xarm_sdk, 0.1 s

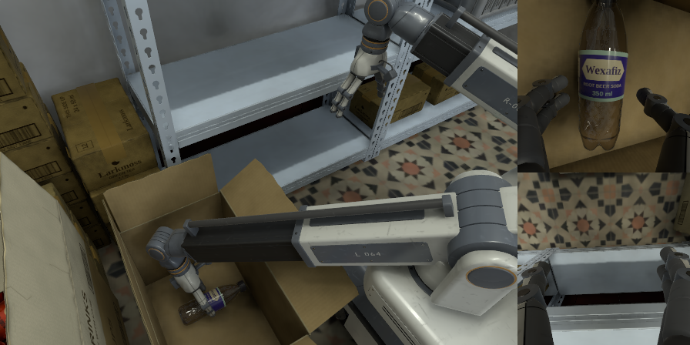R 484 14 496, 0 0 -100, 0 100 0, 126, tips 0 -75 146, 12 74 147, -12 74 147. L 397 538 53, -35 -20 -92, -94 2 35, 81, tips 0 49 145, 12 -50 147, -12 -50 147. Camera -47 630 1072, 58 -34 -74, -50 -86 1
right.set_servo_cartesian([483.7, 14.4, 495.6, -179.9, -0.1, -180.0])
right.set_gripper_position(850)
right.move_thumb(0.0, -74.9, 145.6)
right.move_index(11.5, 73.6, 146.7)
right.move_middle(-11.5, 73.6, 146.7)
left.set_servo_cartesian([397.1, 538.2, 52.8, 158.9, -11.2, -86.7])
left.set_gripper_position(549)
left.move_thumb(0.0, 48.6, 145.5)
left.move_index(11.5, -49.9, 147.0)
left.move_middle(-11.5, -50.0, 147.0)

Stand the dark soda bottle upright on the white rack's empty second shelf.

right.set_servo_cartesian([483.7, 14.4, 495.2, -180.0, 0.0, -180.0])
left.set_servo_cartesian([397.2, 538.3, 46.3, 159.1, -11.1, -86.7])
left.set_gripper_position(510)
left.move_thumb(0.0, 46.8, 145.5)
left.move_index(11.5, -46.5, 147.0)
left.move_middle(-11.5, -46.5, 147.0)
